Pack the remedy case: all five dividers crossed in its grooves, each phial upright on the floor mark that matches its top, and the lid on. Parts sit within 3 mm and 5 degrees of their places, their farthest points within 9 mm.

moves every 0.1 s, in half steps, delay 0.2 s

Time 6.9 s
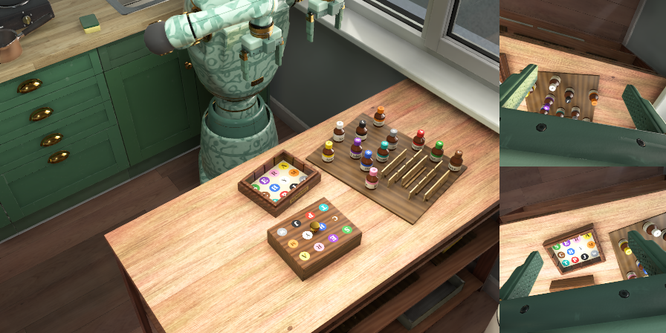C545 R497733577500600499581500559110e428695569 L548734629500600499580500560110e591683688

hold
B501500499
B503499495
R500500500 L500500500 B506498489
B509498483
B511497478
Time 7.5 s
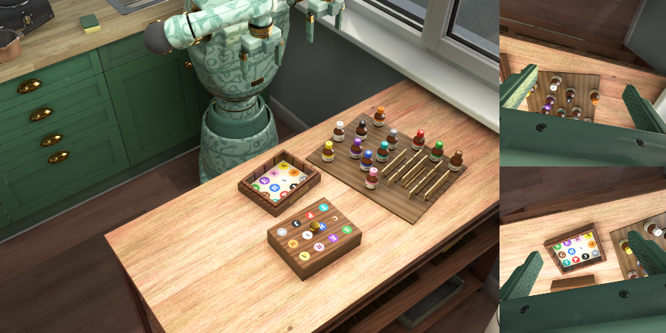C545 R497733576500600499581500558110e428695569 L548734628500600499581500559110e591683687

B513496473
R498498501 L498498501 B516496469
B519496465
B520495462
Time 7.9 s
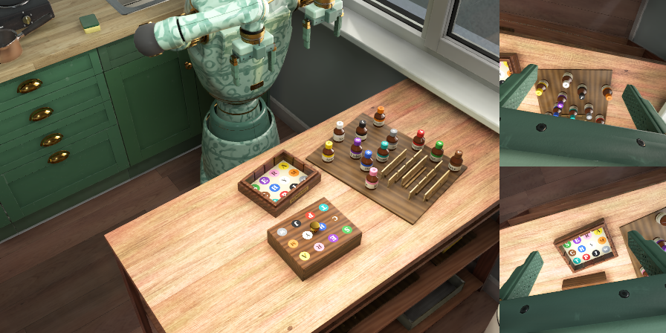C545 R490733569500600499585500552110e421695567 L544734617500600499585500553110e592683675

B521494460
B523493457
B523493455
B523493455
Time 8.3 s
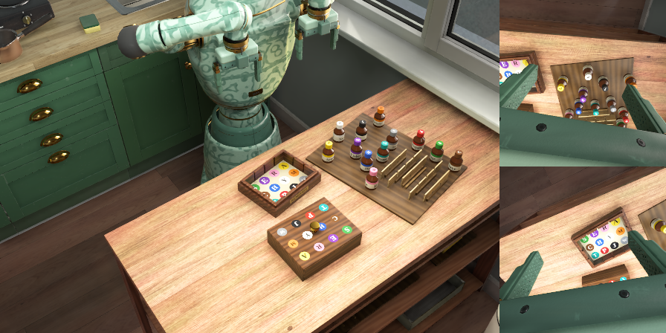C545 R478733559500600499591500542110e410695565 L538734600500600499591500543110e592683653

B524493455
B524494455
B523494456
B521494458
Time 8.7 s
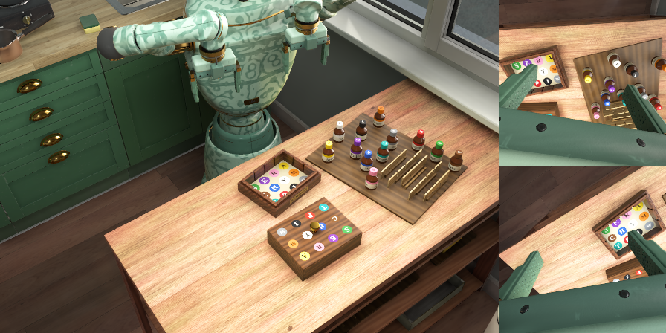C545 R463733548500600499596500529110e397695564 L528734581500600499595500530110e588683626

B520494461
B519495464
B517495468
B515496472
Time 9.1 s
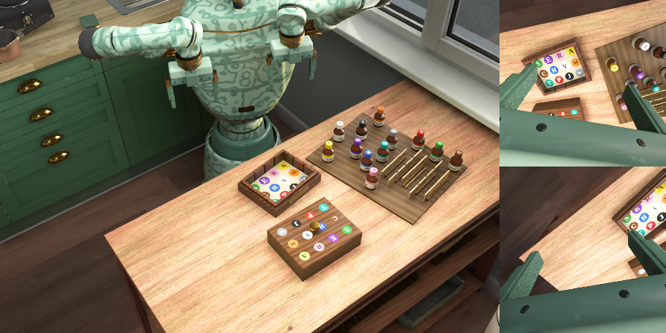C545 R448733541500600499599500517110e384695565 L516734566500600499598500518110e582683602

B512497477
B510498482
B507498487
B504499492
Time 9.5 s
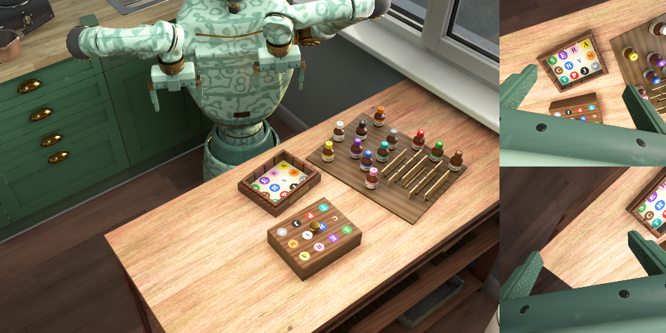C545 R438733538500600499600500509110e375695567 L508734557500600499600500510110e576683586

hold
hold
hold
hold
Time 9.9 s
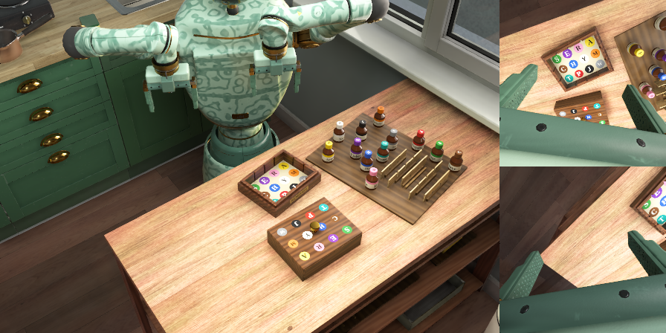C545 R435733537500600499600500507110e373695567 L506734554500600499600500508110e574683582

hold
hold
Le502514488
Le506524483
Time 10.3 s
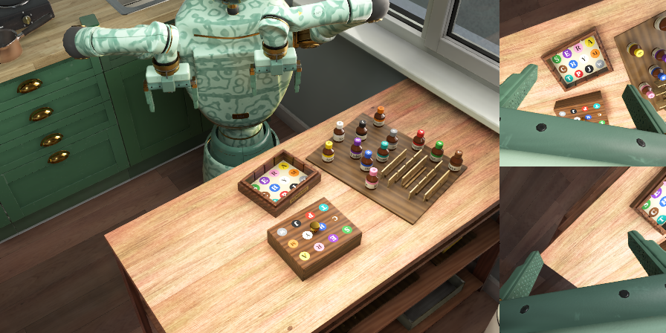C545 R435733537500600499600500507110e373695567 L506734554500600499600500508110e574683582

R496500502 L506500500500500500460e507524484
R487498505 L516500498500500500460
R472498511500506500500 L532498494500502500460e523504514
R453498517500516500500 L558496487500506500460e535484544
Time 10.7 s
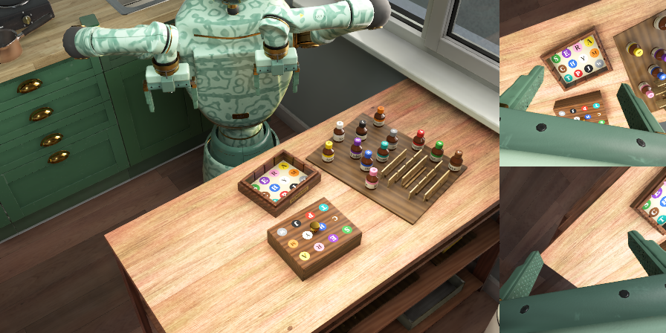C545 R435733537500600499600500507110e373695568 L507734554500600499600500508080e575687579

R439500520500524500500 L580494480500512500460e543476563
R436498524500530500500 L598492475498518501483e547482567
R436498524500534500500 L604494475498524501500e545492562
R436498524503536501500 L604498475500528500500e541506548
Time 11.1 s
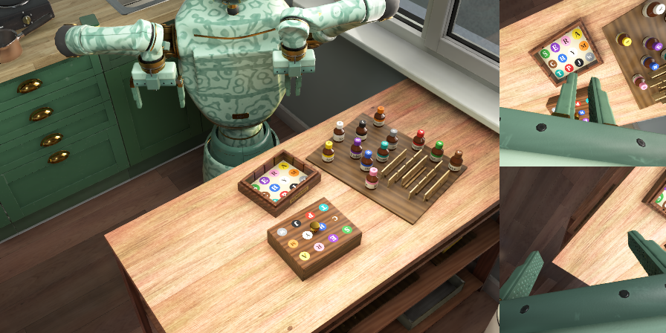C545 R424733541500600499600500494110e365697573 L521733551500600499600500501013e582685587

R435500522503536501500 L601502476501530497500e545534525
R435498522500536500500 L601506476501530497500e548554511
R435498522501534502500 L602514476501530497500e545558510
R434498523501534502500 L602522476499528498500
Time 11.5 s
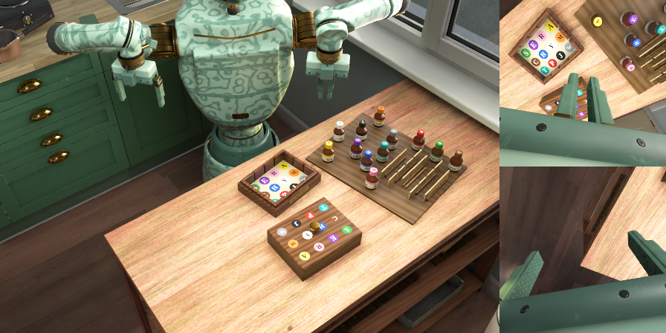C545 R410733545501600500595499467110e355701583 L543733545499600499598501480013e592688597

R435498522501534502500 L601532476499528498500
R434498523500536500500 L597544478499528498500
R435498522500532500500 L591556478499528498500
R441498520501526502500 L580566480499528498500
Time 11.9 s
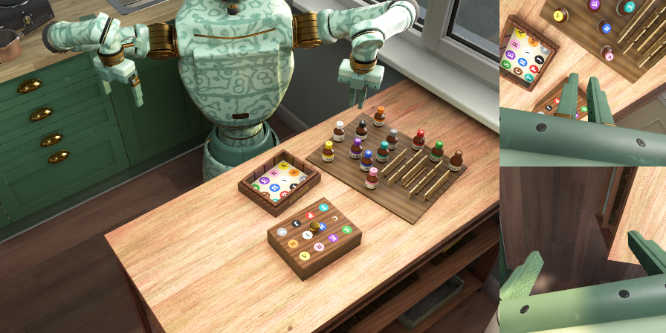C545 R396733550500600500583500444110e348706593 L565738539499600500592501460013e601700600

R451498518501518502500 L570580482499528498500
R466500512 L557590486499530498500
R483500507 L544594491499528498500
R493500503501500502500 L532600494499522498500
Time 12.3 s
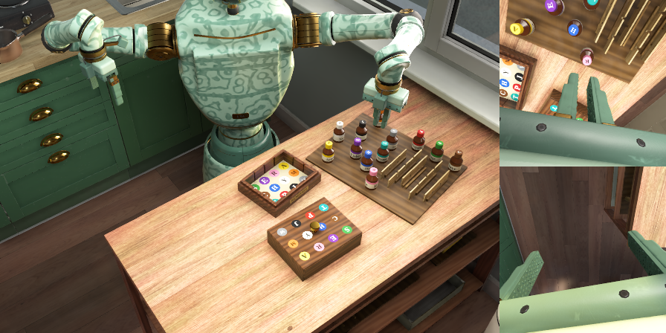C545 R384733554501600500572499431110e343711601 L581754535499600500581501442013e606712602

R498498501 L522594495499516498500
L512578497499510498500
L504560500
L501540502
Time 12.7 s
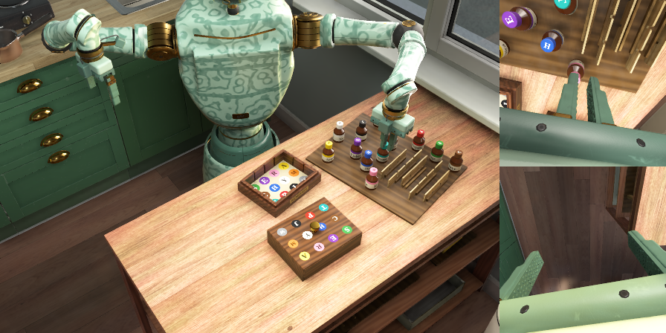C545 R383733555500600500572500431110e342712603 L587774534500600501571500430013e609722603

L500522500498500501500
hold
hold
hold
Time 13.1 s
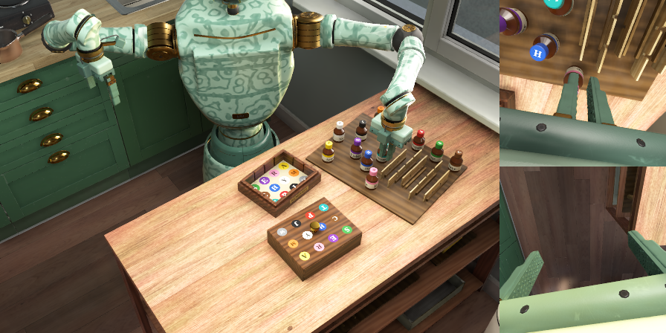C545 R383733555500600500572500431110e342712603 L587782533500600500571500429013e609725603

hold
hold
R499498503 L501498502
hold
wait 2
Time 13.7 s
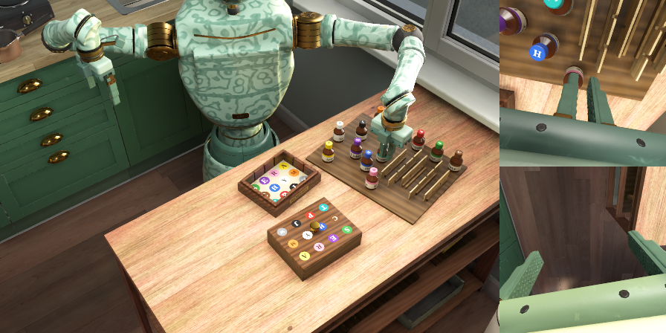C545 R383732555500600500572500431110e342712603 L587782533500600500571500429013e609726603

B499502500
B495510500
L501498502 B489521500
B484530500
B482533500
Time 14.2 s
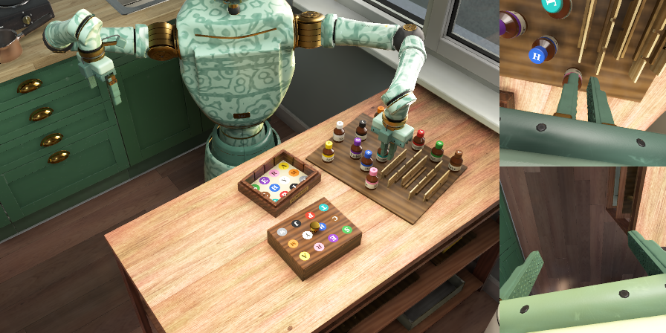C545 R384733556500600501572500431110e344712604 L589782535500600500571500429013e611726604

B483531500
B487523500
B494512500
hold
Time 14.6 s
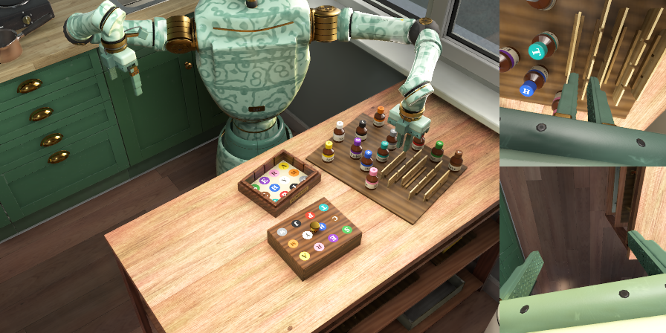C545 R398732565500600500572500431110e357712612 L603782544500600500571500429013e624725612

hold
hold
hold
hold
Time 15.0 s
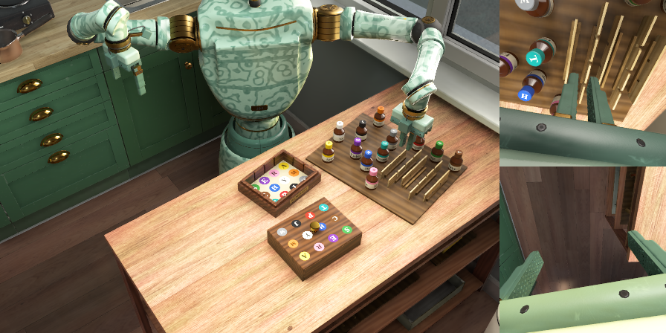C545 R399733565500600500572500431110e359712614 L604782544500600500571500429013e626726614

hold
hold
hold
L502510499
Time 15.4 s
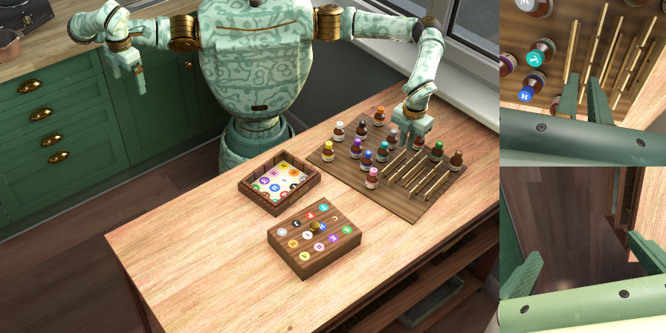C545 R400733565500600500572500431110e359712614 L604782544500600500571500429013e626726614

L505526496
L510548492
L513562490500498500500
L510562492
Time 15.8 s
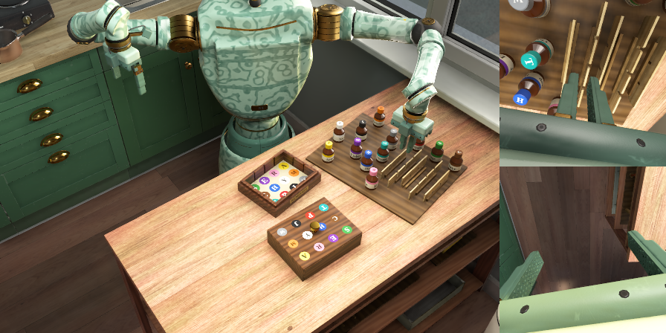C545 R400732566500600500572500431110e359712614 L605786544500600500571500429013e626726614

L505552496
L502540499
L500530500
L500520500
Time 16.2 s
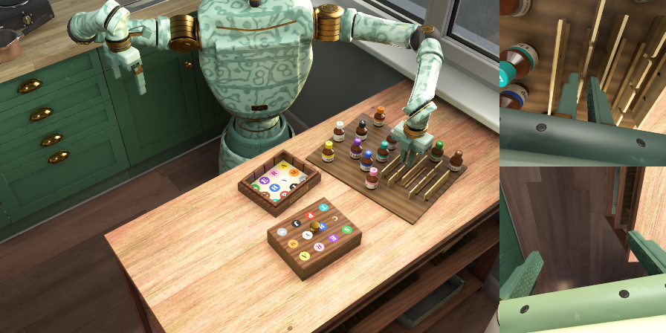C545 R400733565500600500572500431110e359712614 L607799542500600500571501430013e626731611

L500512500
hold
L501500502
hold
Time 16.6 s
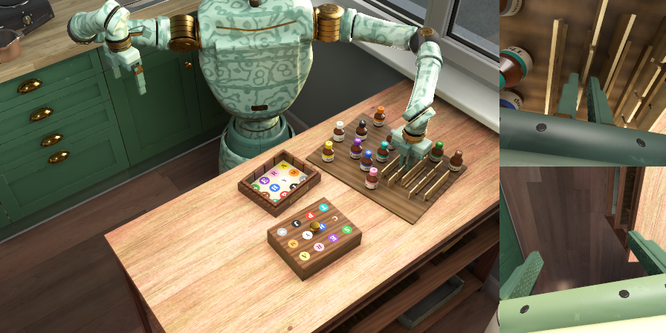C545 R400732566500600500572500431110e359712614 L607803542500600500571500430013e625732611

L501498502500500500487
L500500500
hold
hold
hold
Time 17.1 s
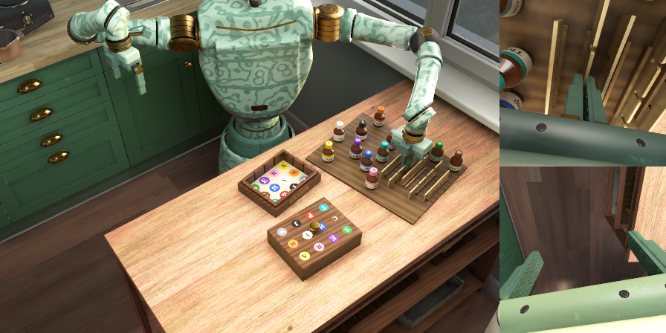C545 R400732566500600500572500431110e359712614 L607803542500600500571500430003e625733611

hold
L500488500
L500474500
L498448501
L496428502
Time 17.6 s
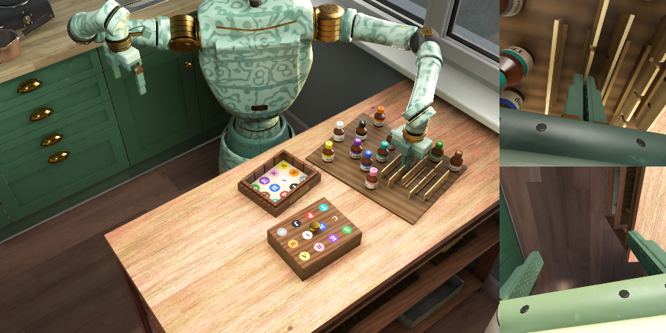C545 R400733565500600500572500431110e359712614 L607801542500600500571500430003e625732611

L483422500
L462426498
L434444497e488472477
L412464497e482472466
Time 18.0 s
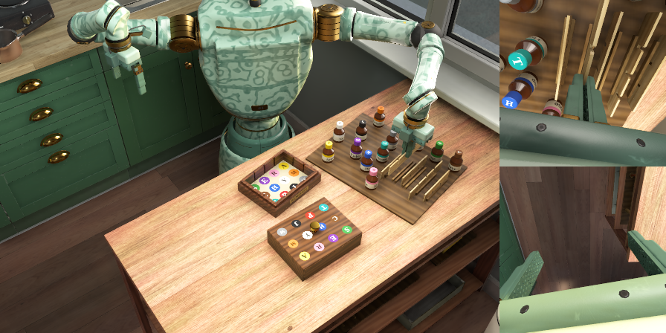C545 R400732566500600500572500431110e359712614 L604787542500600500571500430003e626728612

L399480496
L394492493
L392498494500502500500
L395500495
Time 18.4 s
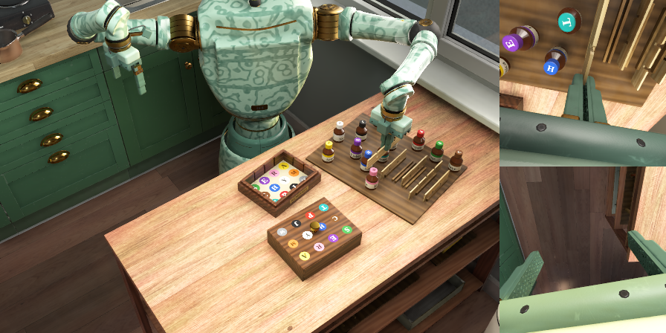C545 R400732566500600500572500431110e359712614 L585780541500600500571500430003e622723606

L395498495
L392498494
L392498494
L395500495
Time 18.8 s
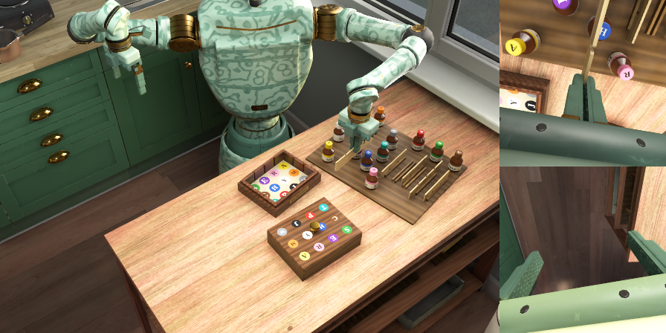C545 R400732566500600500572500431110e359712614 L562780540501600500571500429003e614720593

L392500494
L394498493
L392498494498502501500
L395500495
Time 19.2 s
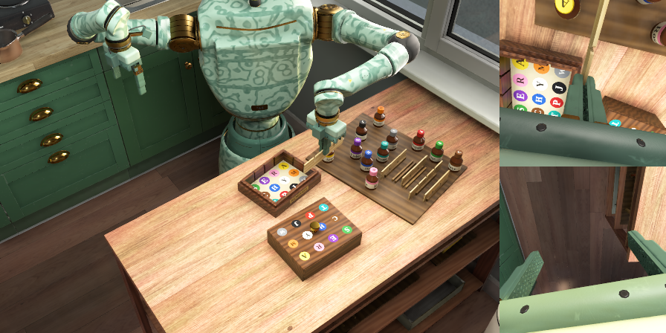C545 R400732566500600500572500431110e359712614 L538780539500600500571500429003e600718581

L396504495
L401508495
L418518494
L438526497
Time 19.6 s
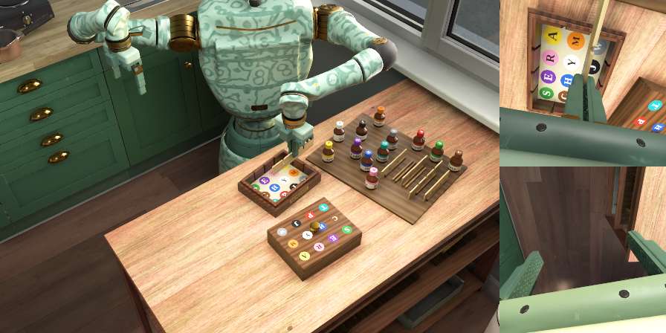C545 R400732566500600500572500431110e359712614 L515780538501600500570500429003e582716571

L466526496
L487522499
hold
hold
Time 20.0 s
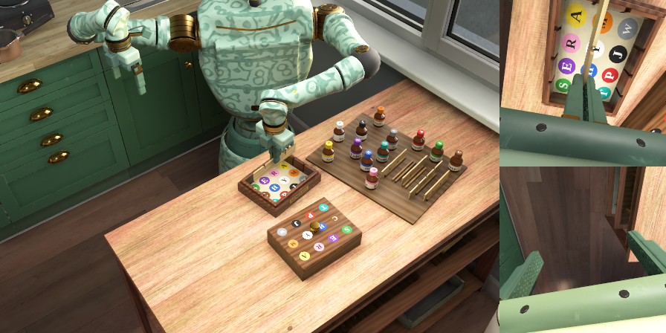C545 R400733565500600500572500431110e359712614 L504786537500600500570500429003e570719567

hold
L499510503
L500522504
L500530504e497512497
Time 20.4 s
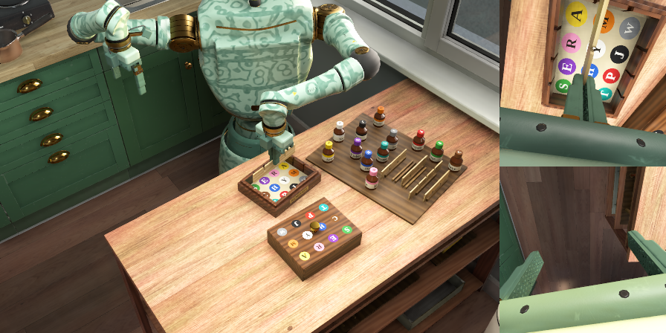C545 R400732566500600500572500431110e359712614 L504787537500600500570500429003e570720566

L500532504
L499532503
L501530502
L501532502502500499500
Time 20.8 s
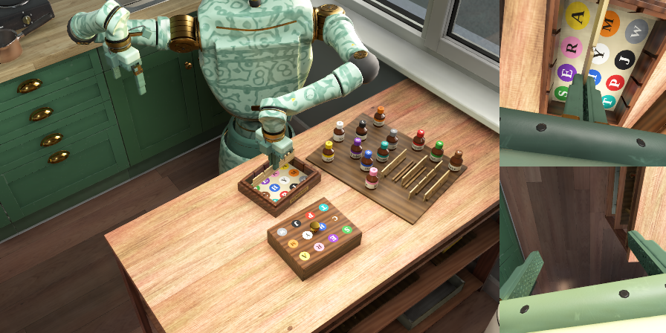C545 R400733565500600500572500431110e359712614 L503793538500600500570500429003e569723566

L500536500
L500532500
L501528502
L500522500
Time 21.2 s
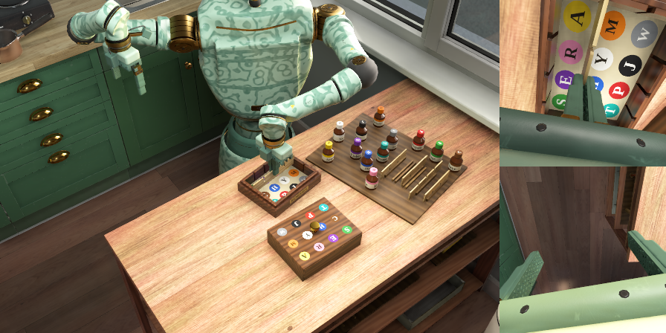C545 R400733565500600500572500431110e359712614 L503800538500600500570500429003e569727565

L500516500
hold
L502512499
hold
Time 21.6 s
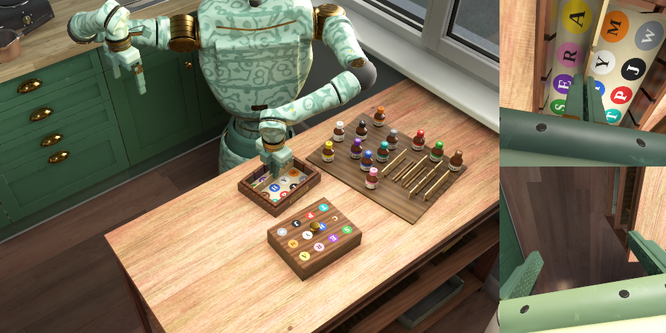C545 R400732566500600500572500431110e359712614 L503802538500600500570500429003e568729565

hold
L500506500500500500511
L500504500
L500500500
L501492502
L501482502
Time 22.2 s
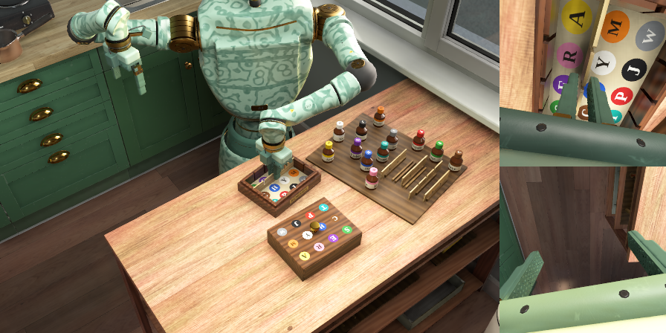C545 R400733565500600500572500431110e359712614 L503803538500600501570500429014e568730565

L502472499
L506450500
L517430500
L543430500
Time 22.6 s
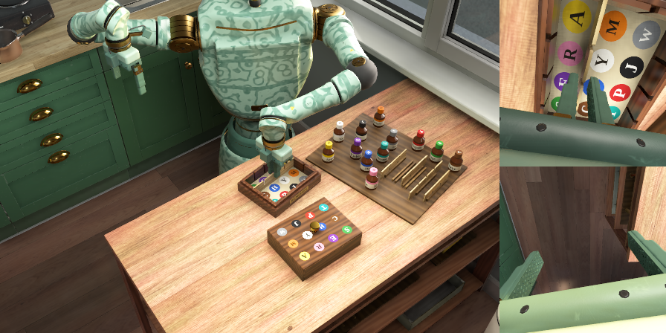C545 R400732565500600500572500431110e359712614 L503800538500600500570500429014e569727565

L568442498
L592464497
L604482496
L609494497
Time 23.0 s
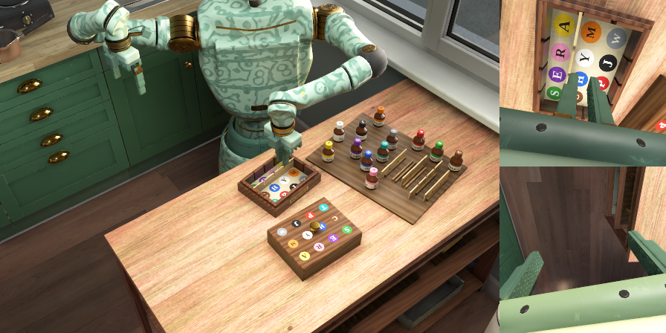C545 R400733566500600500572500431110e359712614 L512786537500600500570500429014e577719569

L611498496
L610500494
L608500495
L611500496
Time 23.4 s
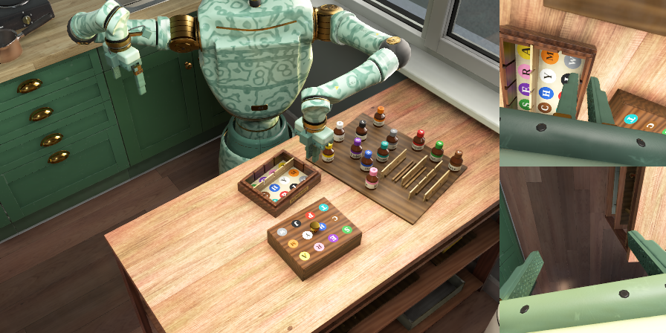C545 R400733566500600500572500431110e359712614 L535783536500600500570500429014e595719577

L611500496500500500500
L611500496
L608500495
L608498495
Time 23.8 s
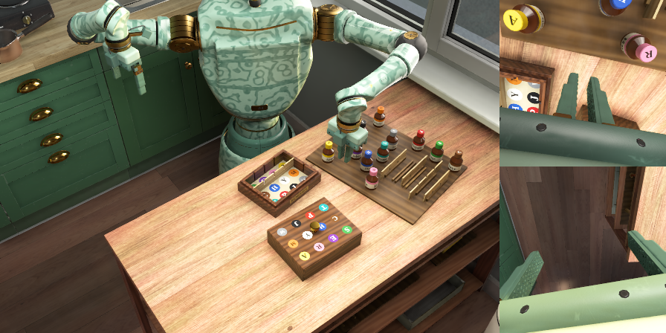C545 R400732566500600500572500431110e359712614 L559783534500600500570500429014e609722588

L608498495500498500500
L609500497
L609500497
L608500495
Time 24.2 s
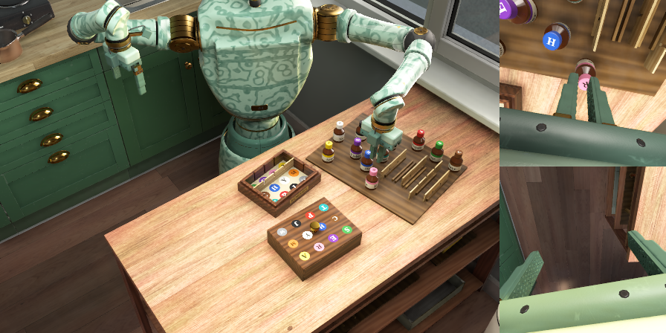C545 R400732566500600500572500431110e359712614 L583783533499600500570500429014e617724597

L604502495
L591506495
L572508497e503498507
L544510497
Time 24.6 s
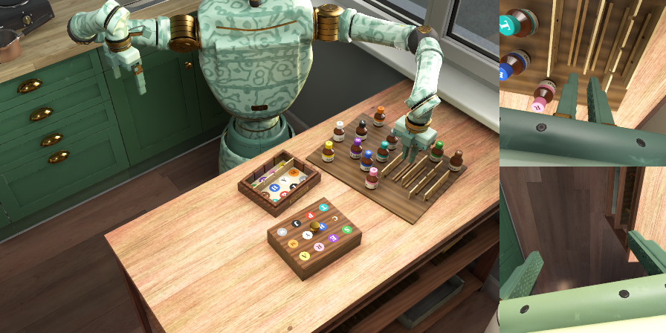C545 R400732566500600500572500431110e359712614 L606784532499600500571501429014e621727603

L523510499
L511508500
hold
hold
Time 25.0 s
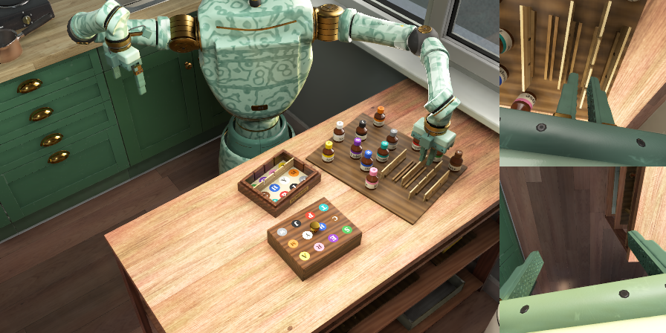C545 R400732566500600500572500431110e359712614 L617786531500600500571501429014e622727604

hold
hold
L501508497
L504520494
L508536493
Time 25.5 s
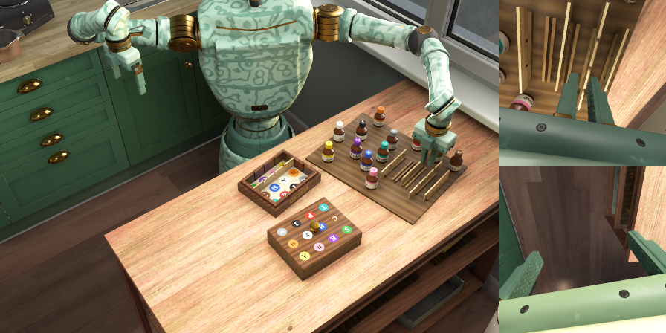C545 R400732566500600500572500431110e359712614 L618787531500600500571500429014e622727604

L509548490500498500500
L508548493
L503540497
L500530500
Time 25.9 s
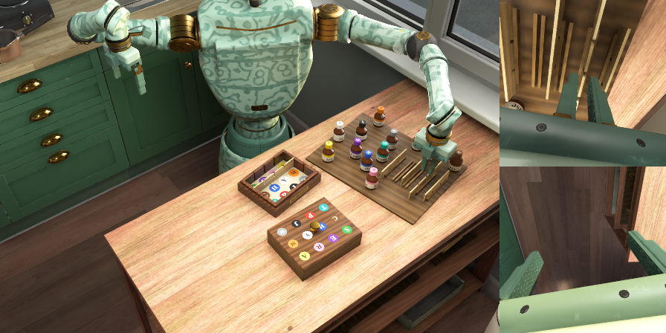C545 R400732566500600500572500431110e359712614 L620795529500600500571501430014e620730601

L501524502
L501516502
L501510502
L500504500
